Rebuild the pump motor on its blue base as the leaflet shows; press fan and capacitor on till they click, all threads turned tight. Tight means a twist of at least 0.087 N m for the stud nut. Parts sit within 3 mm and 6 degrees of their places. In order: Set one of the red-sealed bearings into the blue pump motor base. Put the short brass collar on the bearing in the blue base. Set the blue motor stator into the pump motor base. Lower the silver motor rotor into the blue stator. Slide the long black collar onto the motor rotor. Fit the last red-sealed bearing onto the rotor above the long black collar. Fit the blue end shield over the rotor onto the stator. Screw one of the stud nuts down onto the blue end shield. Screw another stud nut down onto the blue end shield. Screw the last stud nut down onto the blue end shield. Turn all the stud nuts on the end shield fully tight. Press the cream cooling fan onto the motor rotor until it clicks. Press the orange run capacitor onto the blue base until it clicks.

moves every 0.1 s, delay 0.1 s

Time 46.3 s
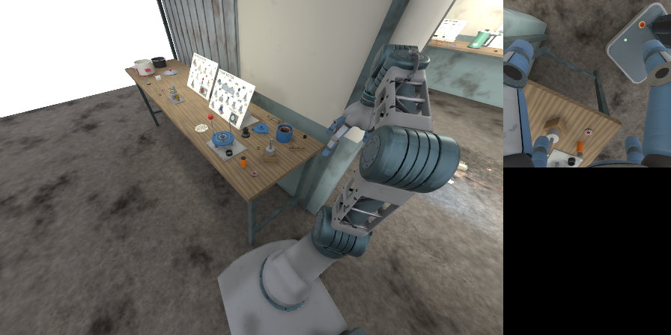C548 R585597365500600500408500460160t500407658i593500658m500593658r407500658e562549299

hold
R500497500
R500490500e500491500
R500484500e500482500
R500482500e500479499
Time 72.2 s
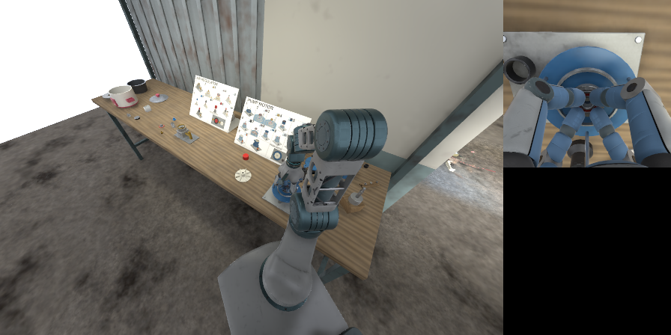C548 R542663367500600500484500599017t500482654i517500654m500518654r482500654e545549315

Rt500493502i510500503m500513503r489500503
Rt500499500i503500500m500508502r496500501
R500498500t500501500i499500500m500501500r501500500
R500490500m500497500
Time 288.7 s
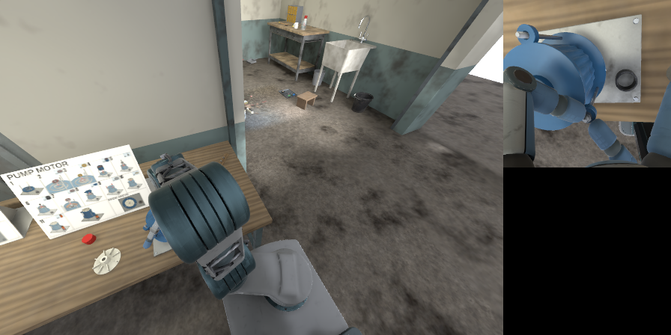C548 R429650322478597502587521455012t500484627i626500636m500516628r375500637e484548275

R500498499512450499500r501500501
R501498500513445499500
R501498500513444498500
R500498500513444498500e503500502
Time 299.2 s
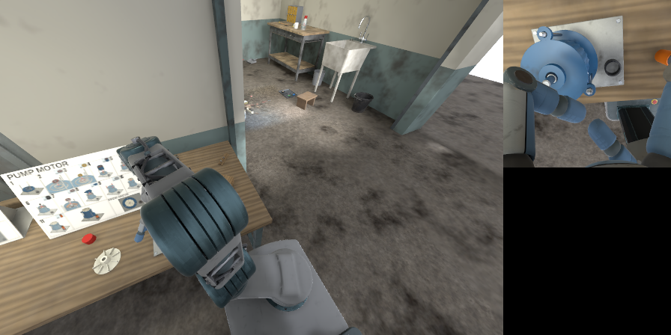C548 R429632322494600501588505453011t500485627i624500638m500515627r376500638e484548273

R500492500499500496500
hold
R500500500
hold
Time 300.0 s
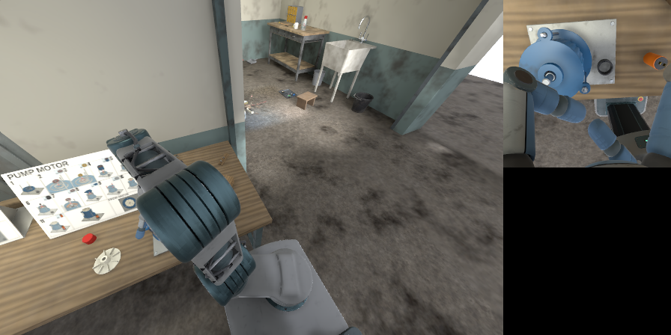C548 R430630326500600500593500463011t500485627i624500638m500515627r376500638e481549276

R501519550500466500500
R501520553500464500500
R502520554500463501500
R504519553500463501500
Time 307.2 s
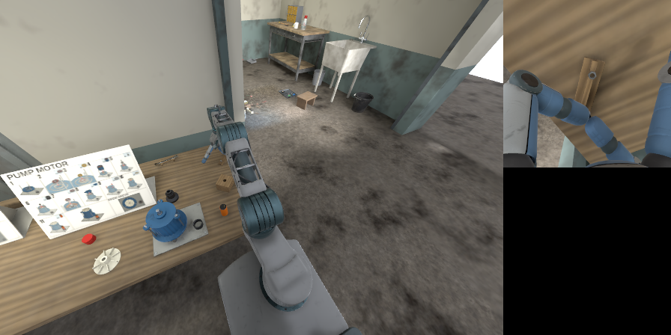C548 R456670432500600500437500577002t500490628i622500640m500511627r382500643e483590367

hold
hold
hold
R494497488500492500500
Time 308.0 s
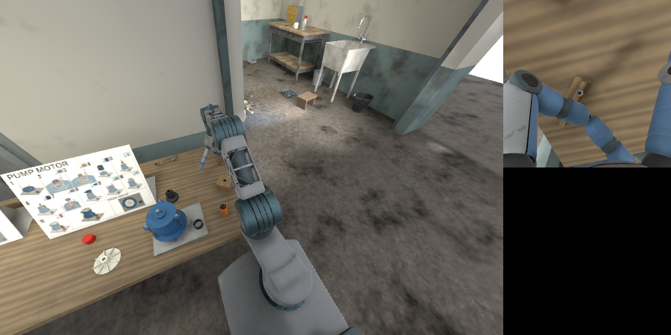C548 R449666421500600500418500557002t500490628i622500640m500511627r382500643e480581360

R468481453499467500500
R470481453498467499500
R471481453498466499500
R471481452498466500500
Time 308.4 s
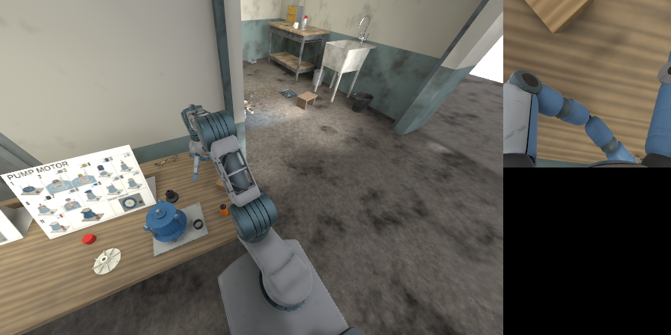C548 R436658401501600499401501511002t500490627i622500640m500511627r382500643e475570347

R473481452498467500500
R475481451498467500500
R476482450498467501500
R478482449499467501500
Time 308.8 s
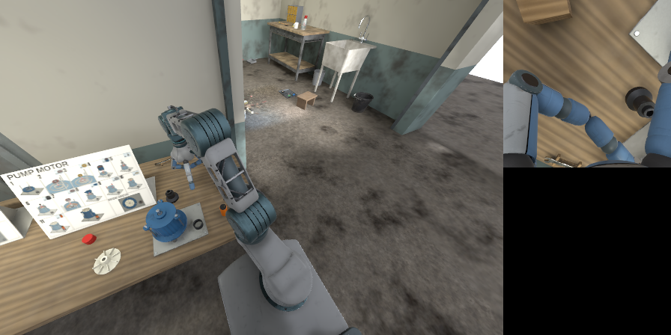C548 R425650380501600498407500463002t500490627i622500640m500511627r382500643e472562335

R479482449499466501500
R480482448498466500500
R481484448498467500500
R482487447498467501500
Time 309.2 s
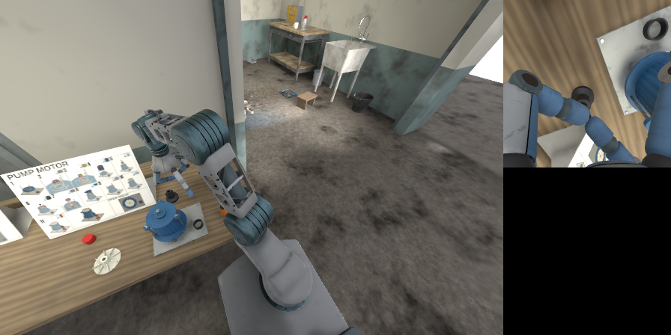C548 R417643358502600497436499423002t500490627i622500640m500511627r382500643e473557323

R482490449498468501500
R483497458498473500500
R485503471499480500500
R491505485499490501500
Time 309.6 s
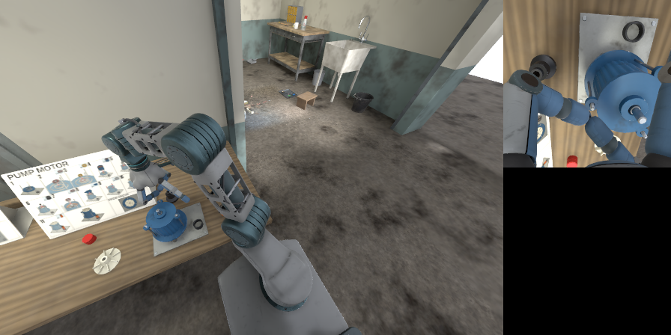C548 R410640339503600496474497403002t500490627i622500640m500511627r382500643e472554315

R497502495499497501500
hold
hold
hold
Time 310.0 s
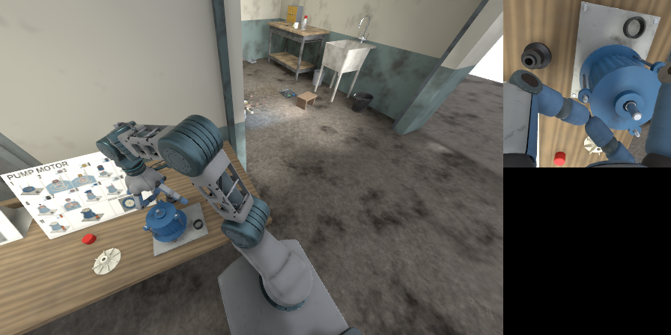C548 R408641336502600495480496402002t500490627i622500640m500511627r382500643e471555313

R501506501
R502512501
R502514501
R501510500
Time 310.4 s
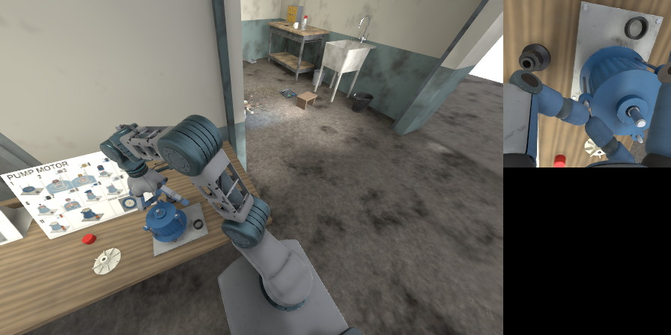C548 R408644337502600495480496402002t500490627i622500640m500511627r382500643e470555314

R500506500
hold
hold
hold
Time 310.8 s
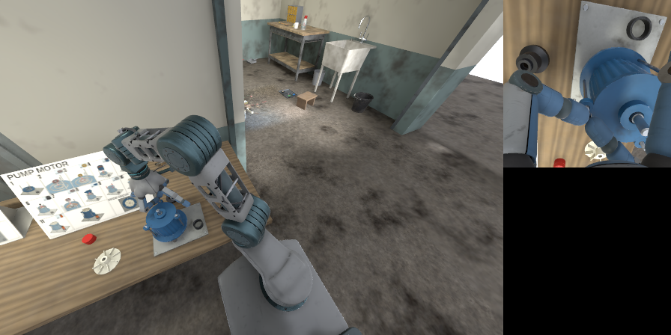C548 R408647337502600495480496402002t500490627i622500640m500511627r382500643e469555314

R500500499
R500502499
R500503499
R500503499
R500503500
R500503500
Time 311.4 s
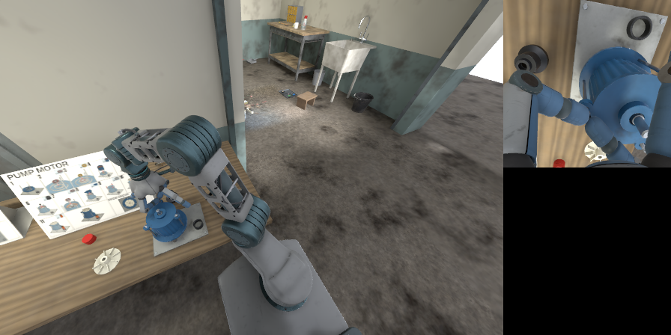C548 R408648336502600495480496402002t500490627i622500640m500511627r382500643e469556314

R500504500
R500504500
hold
hold
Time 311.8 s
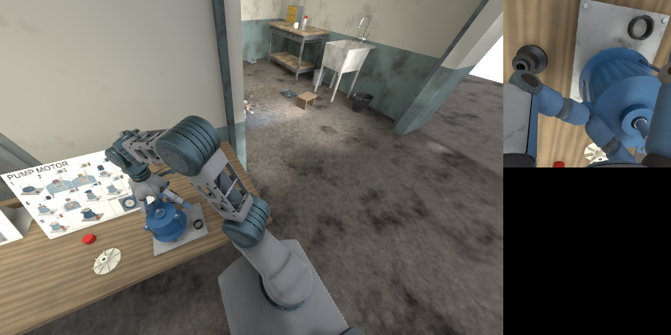C548 R408649336502600495480496402002t500490627i622500640m500511627r382500643e469556315

R500501501499523497500
R500501502497547494500
R500501502497558493500
R500501502497559492500
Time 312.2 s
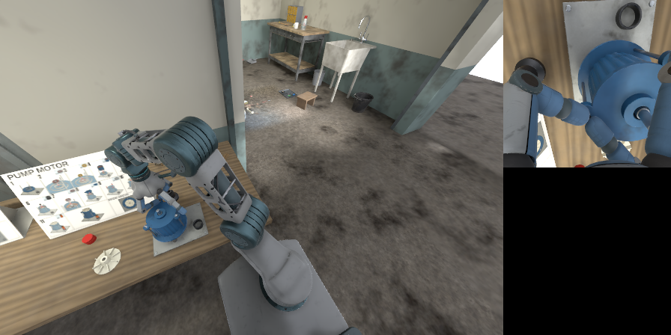C548 R408649336504600493450496414002t500490627i622500640m500511627r382500643e467557315

R500501502498559491500i501500499r498500498
R500501502498558489500
R501501502498558488500r498500498
R501501502499558487500i501500499r497500497
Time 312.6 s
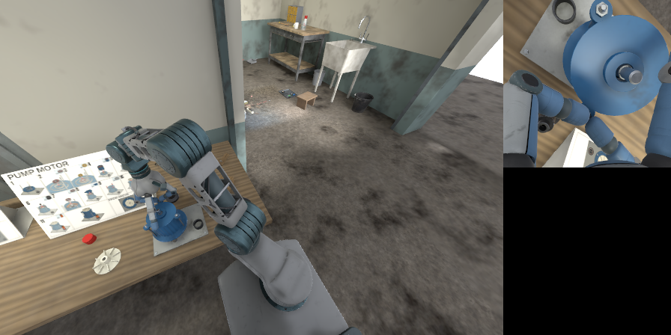C548 R408649336507599485402504480002t500490627i623500639m500511627r381500642e463558316

R501501502502558488500i501500499r496500497
R501501502504558488500m500497498r496500497
R501501502505558488500
R501501502505558488500
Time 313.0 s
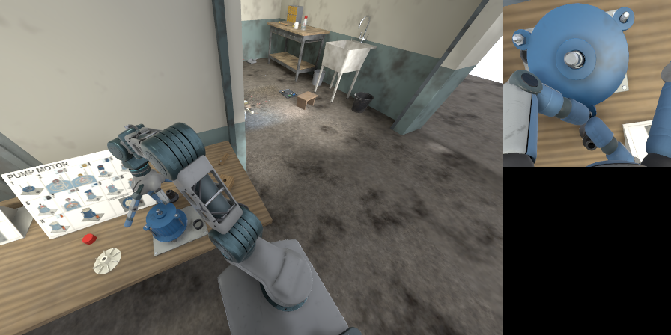C548 R408649336509598480422519559002t500489628i624500638m500510627r376500639e459560315

R501501501505557488500
R501501501505557488500
R501501501505557488500
R501501501506558488500
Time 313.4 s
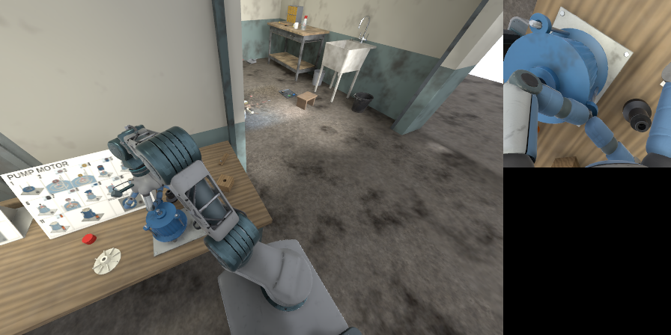C548 R408649336510597480494521598002t500489628i624500638m500510627r376500638e458561312

R501501502506558488500
R501501502505557488500
R501501502505557488500
R501501502506557488500i501500499r499500499
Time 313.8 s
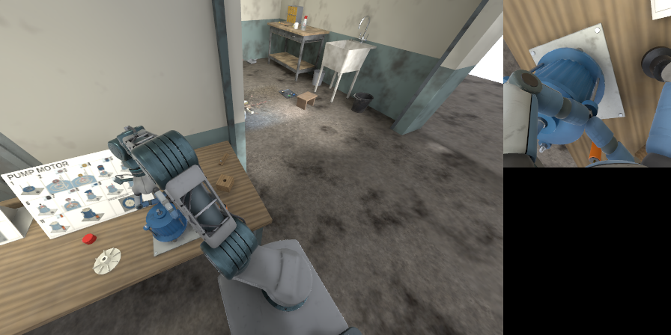C548 R408649336509597480571508570002t500489627i624500638m500510627r376500638e456561310

R501501502506558488500
R501501502505554489500
R501501502503535493500i501500499r499500499
Rt500502499i501500499
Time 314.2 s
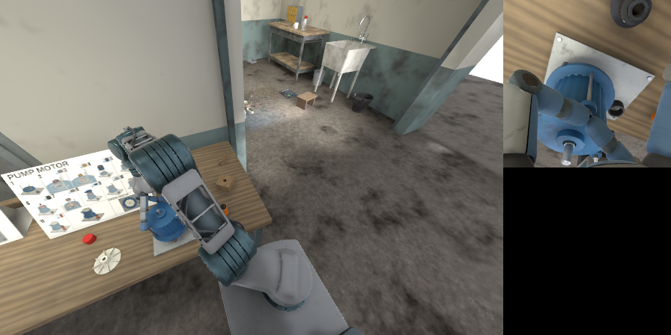C548 R408649336509598480599490496002t500490627i625500637m500511627r375500637e456562308

Rm500496497r499500499
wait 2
Rt500501499m500498498
Rt500500499m500500499
Rt500498500m500502500
Rt500495500m500505500
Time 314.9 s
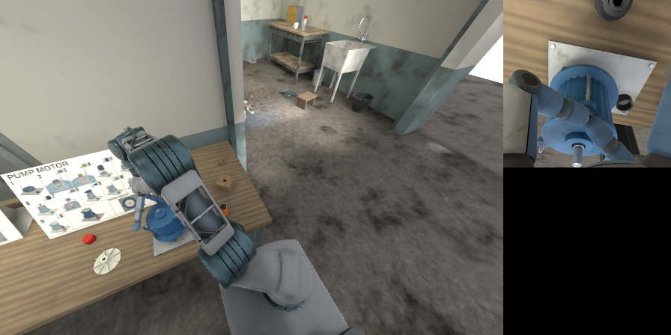C548 R408649336509598480598487485002t500490627i626500636m500511627r374500636e455562308

hold
Rr501500501
Ri499500501
hold
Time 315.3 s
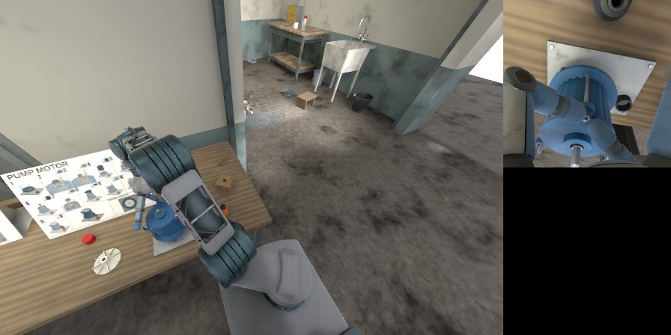C548 R408650336509597480598487485011t500485627i626500636m500515628r374500637e456562308

R500499500499488502500t500500501r501500501e499502498
R500498500497466507500i499500501
R501498500495450510500
R501498500494445512500
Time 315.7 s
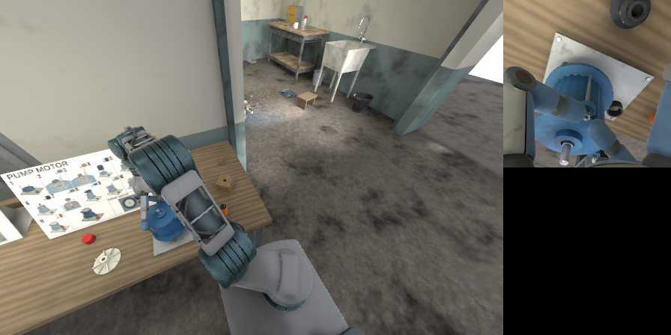C548 R408649336509598480598494516012t500485628i625500637m500516628r375500638e456562308

R500499500494444512500
R500498500495444512500
R500499500495444512500
R500499500494444512500
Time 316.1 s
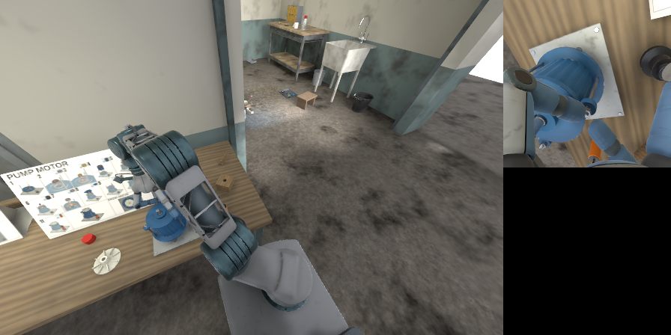C548 R409648336509598480555512583012t500485628i624500638m500516628r375500638e457561310

R500500500494444511500
R501500500495444511500e501499503
R501500500495444512500
R500500500495445512500
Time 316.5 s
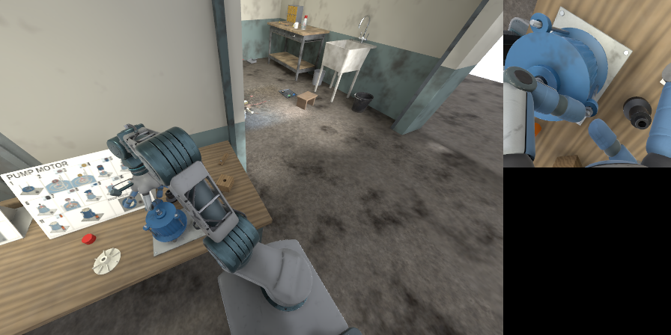C548 R409648336510597480475522594012t500485628i624500638m500516628r375500638e458560312

R500500501494445512500
R500500500494444512500
R500500500495444512500
R500500500495444512500
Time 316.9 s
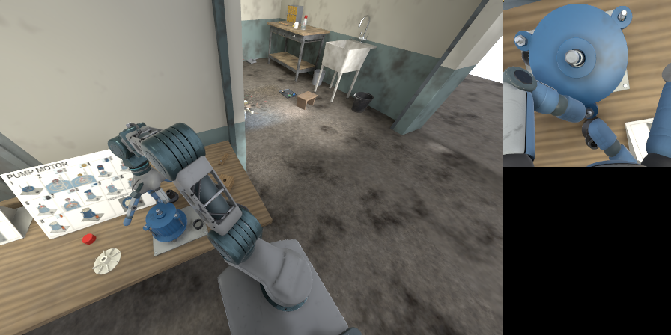C548 R409648336509597479412517544012t500485628i624500638m500516628r375500638e460560315

R500500500495444511500
R500500500495444511500
R500500500495444512500
R501499500494445512500
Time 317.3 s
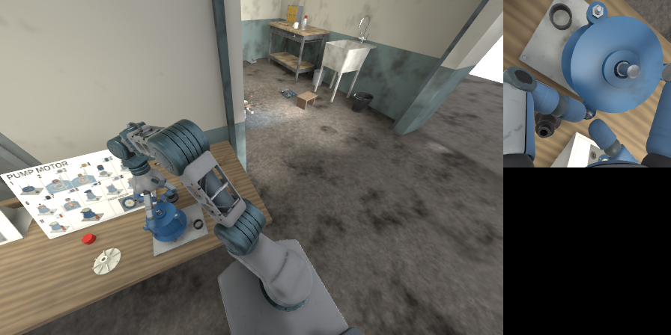C548 R408648336510597480407502464012t500485628i624500638m500516628r375500638e461560318

R501499500494445511500
R500500500495444511500
R500501500495444512500e503501505
R500500500494444512500
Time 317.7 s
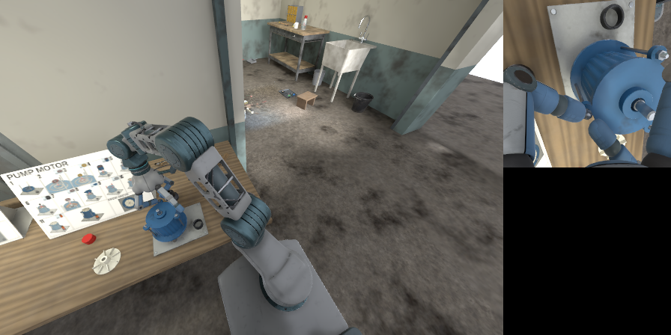C548 R409648336510597480463485408012t500485628i624500638m500516628r375500638e463561322

R500500500494444512500
R500501500495445512500
R500501500495445512500
R500501500495444512500
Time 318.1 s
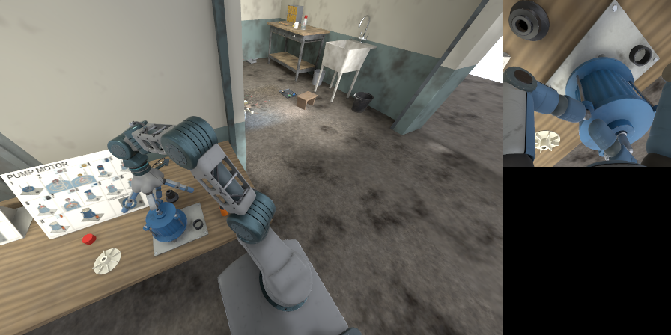C548 R409649336510597480544478413012t500485628i624500638m500516628r375500638e465562325

R500501500494444512500
R501502500494444512500
R501501500496457509500
R500501500498478505500
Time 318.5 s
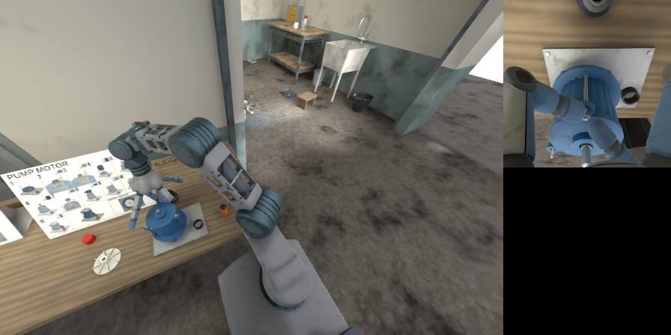C548 R409649336510597480595485474012t500485628i624500638m500516628r375500638e466565329

hold
hold
hold
Rt500505500m500495500
hold
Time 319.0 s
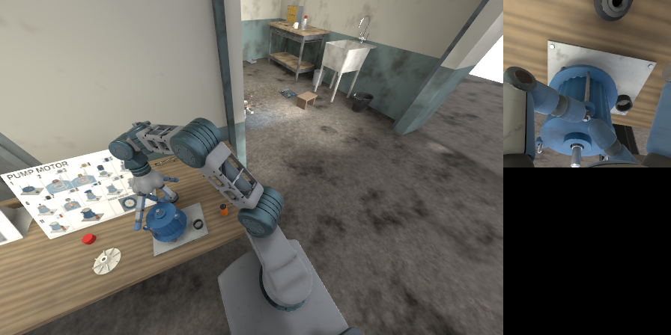C548 R408649336509597480598488485012t500485628i624500638m500516628r375500638e467566330

Rt500505500m500495500
Rt500500499m500495500
R501500500m500495500
R501500500t500503497i498500502m500497497r502500501
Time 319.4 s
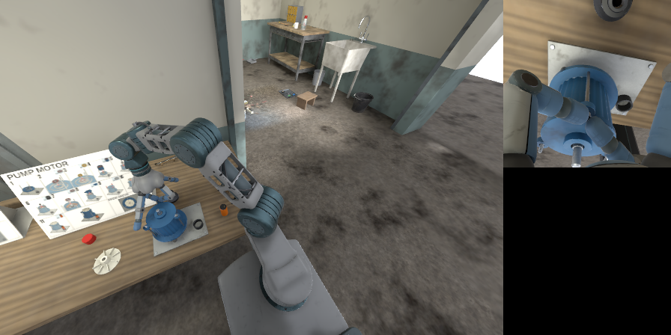C548 R408649336509597480598487485002t500489628i624500638m500510628r375500638e467566330

Ri496500504r503500503
Rr504500504
Rt500503499r506500505
Ri498500502m500496496r504500504
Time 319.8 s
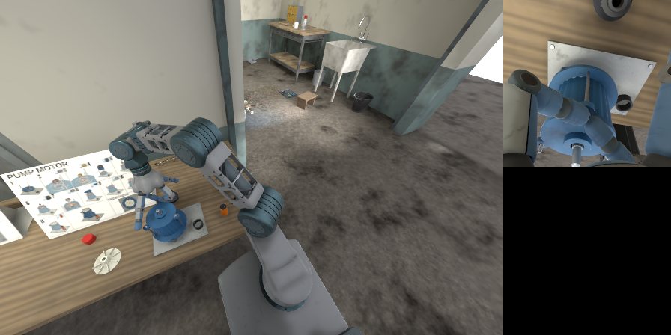C548 R408649336509597480598488485002t500489627i621500641m500510628r378500640e467566330

Ri504500496r496500496
Ri504500496r496500496
hold
Ri504500496r496500496
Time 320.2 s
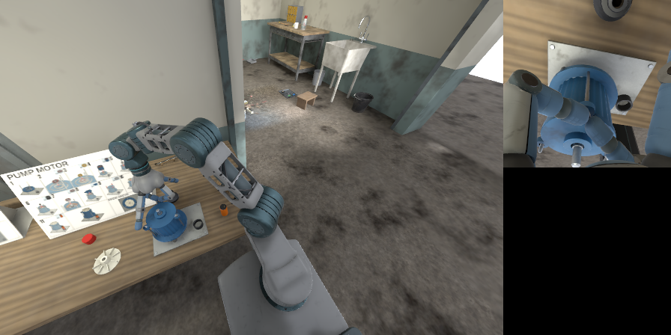C548 R408649336509597480598488485002t500489627i623500639m500510628r378500640e467566330

Rr496500496
Ri502500498
hold
hold
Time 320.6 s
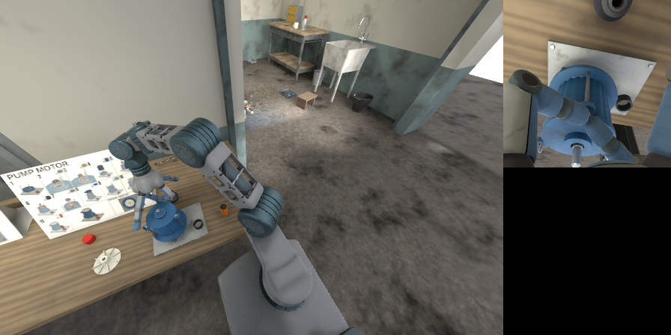C548 R408649336509597480598488485002t500489627i626500636m500510628r374500636e467566330

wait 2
R501500500502523495500
R501501500504546490500
R501501500505556488500
R501501500505556488500
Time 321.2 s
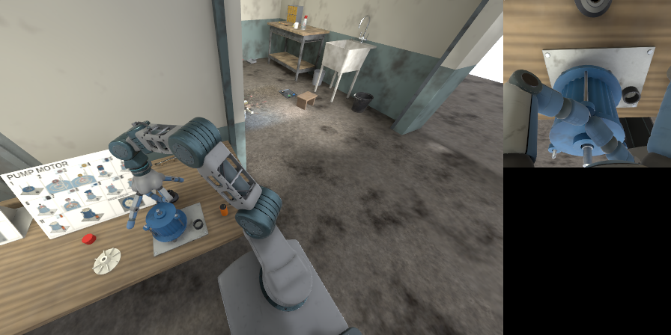C548 R408649336509597480587482455002t500490627i626500636m500511628r374500636e466565328

R501501500506556488500
R500501500506556488500
R500500500505556488500
R500501500505556488500
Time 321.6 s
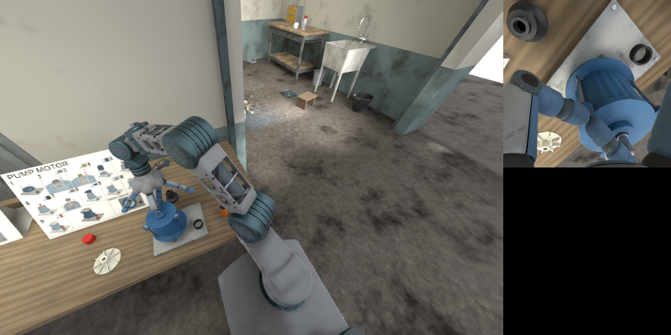C548 R409649336509597480523478405002t500490627i626500636m500511628r374500636e465562325

R500501501506556488500
R500501501506556488500
R500501501505556488500
R500501502505556488500
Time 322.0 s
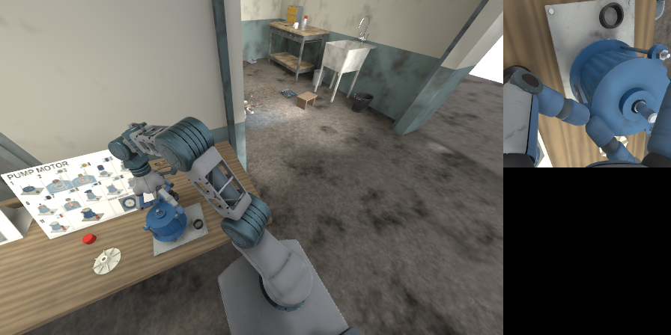C548 R409649336509598480444489418002t500490627i626500636m500511628r374500636e463561322

R500501502505556488500
R500501502505556488500
R500501502505557488500
R501501502505557488500
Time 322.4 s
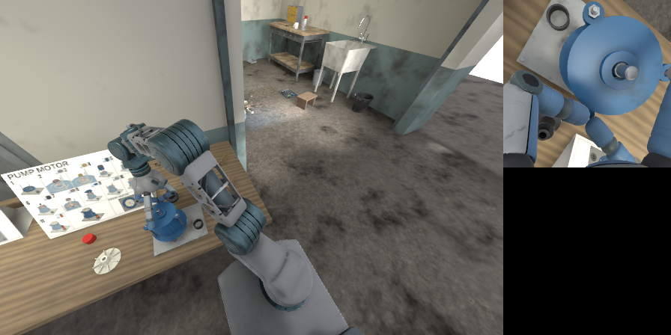C548 R408649336510597480401507485002t500490628i626500636m500511627r374500636e461560318

R501501502505556488500
R502501502505556488500
R502501502506556488500
R501501501506556488500
